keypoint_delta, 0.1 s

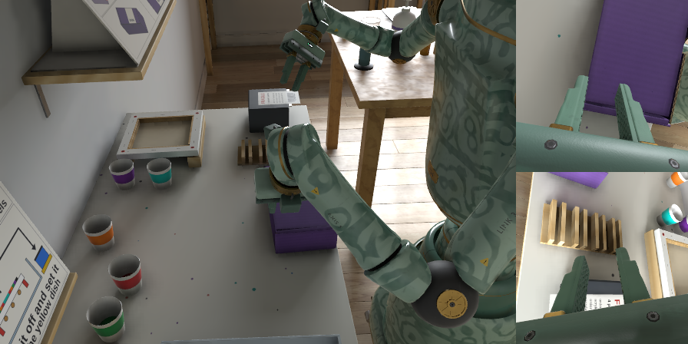R 64 508 1054, -38 60 -70, -75 -65 -16, 30. L 25 554 631, -7 89 45, 100 3 9, 30. Base. Camera 1456, -2 60 80, 100 4 0

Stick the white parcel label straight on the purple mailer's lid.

R544524550455481502480462496 L500500500500500500500500499 B500500500
